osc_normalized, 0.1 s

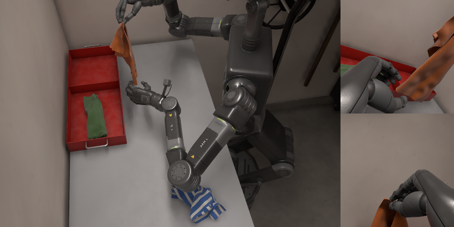R 509 -16 450, 36 73 -57, 81 5 58, 0, tips 16 38 126, 22 50 126, 3 51 127, -13 47 122, -28 49 109. L 452 57 179, 41 -86 -31, -91 -37 -16, 33, tips 14 -22 125, 21 -71 125, 4 -71 125, -12 -72 122, -28 -74 109. Base. Camera 142 1016 1234, 10 -61 -79, -99 -17 0

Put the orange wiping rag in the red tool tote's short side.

[0.000, 0.000, 0.000, 0.000, 0.000, 0.000, 1.00, 0.000, 0.000, 0.000, 0.000, 0.000, 0.000, 0.000, 0.000, 0.000, 0.000, 0.000, 0.000, 0.000, 0.000, 0.000, 0.017, -0.035, -0.014, 0.001, -0.006, -0.003, 0.31, 0.000, 0.000, 0.000, 0.000, 0.000, 0.000, 0.000, 0.000, 0.000, 0.000, 0.000, 0.000, 0.000, 0.000, 0.000, 0.000, 0.000, 0.000]
